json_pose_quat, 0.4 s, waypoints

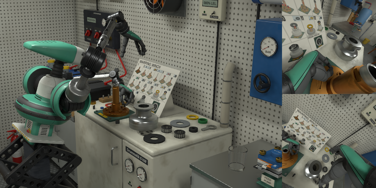R 455 -201 1210, 0 0 -100, 100 0 0, 96, tips 15 -12 123, 21 106 124, 4 106 125, -13 107 122, -28 104 102. L 520 -29 877, -58 -53 -62, -76 63 16, 1, tips 15 -36 124, 16 -58 125, 6 -46 63, -10 -43 55, -22 -42 50. Base. Camera -666 -1873 1595, 55 78 -29, 82 -58 0
{"right": {"position": [0.455, -0.201, 1.210], "rotation": [0.001, -0.707, -0.707, 0.001], "gripper": 0.096, "thumb": [0.015, -0.012, 0.123], "index": [0.021, 0.106, 0.124], "middle": [0.004, 0.106, 0.125], "ring": [-0.013, 0.107, 0.122], "little": [-0.028, 0.104, 0.102]}, "left": {"position": [0.520, -0.029, 0.877], "rotation": [0.420, 0.412, -0.800, 0.116], "gripper": 0.001, "thumb": [0.015, -0.036, 0.124], "index": [0.016, -0.058, 0.125], "middle": [0.006, -0.046, 0.063], "ring": [-0.010, -0.043, 0.055], "little": [-0.022, -0.042, 0.050]}, "base": [0.000, 0.000, 0.000]}

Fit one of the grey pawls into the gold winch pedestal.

{"right": {"position": [0.454, -0.201, 1.210], "rotation": [0.000, -0.707, -0.707, 0.000]}, "left": {"position": [0.521, -0.029, 0.872], "rotation": [0.417, 0.444, -0.782, 0.130], "gripper": 0.000, "thumb": [0.016, -0.049, 0.120], "index": [0.018, -0.044, 0.120], "middle": [0.006, -0.045, 0.063], "ring": [-0.010, -0.044, 0.055]}, "base": [0.001, 0.000, 0.001]}
